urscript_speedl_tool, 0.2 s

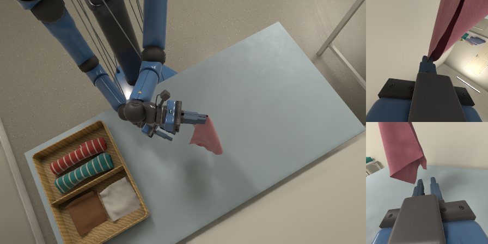R -101 1167 323, 88 10 -46, -46 0 -89, 20. L 25 892 302, 99 14 -9, 5 26 97, 2. Base. Camera 1318, -4 95 31, 100 4 0

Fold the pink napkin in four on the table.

speedl(in_tool([0.000, 0.000, 0.000, 0.00, 0.00, 0.00]), a=5) # right
rq_move(200) # right
speedl(in_tool([0.000, 0.000, 0.000, 0.00, 0.00, 0.00]), a=5) # left
rq_move(250) # left
set_base([0.000, 0.000, 0.00])
